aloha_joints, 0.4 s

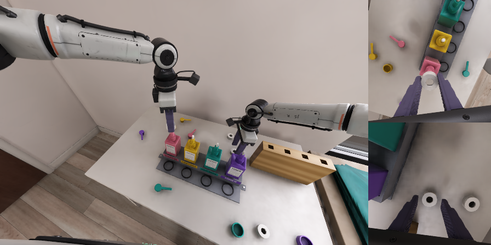R joints 91 33 -117 79 -84 64 -45, 528 -224 46, 0 0 -100, 100 -2 0, 53. L joints 115 21 -115 89 114 -76 161, 486 93 233, 0 0 -100, -98 -20 0, 36. Torso joints 395. Base. Camera 151 8 586, 71 7 -70, 10 -100 0
[2.011, 0.372, -2.015, 1.559, 1.993, -1.320, 2.814, 0.28, 1.587, 0.585, -2.047, 1.377, -1.457, 1.112, -0.785, 0.41, 0.395, 0.000, 0.000, 0.000]

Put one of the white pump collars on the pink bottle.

[1.957, 0.367, -2.036, 1.569, 1.946, -1.269, 2.832, 0.26, 1.588, 0.585, -2.047, 1.378, -1.458, 1.112, -0.784, 0.41, 0.395, 0.000, 0.000, 0.000]
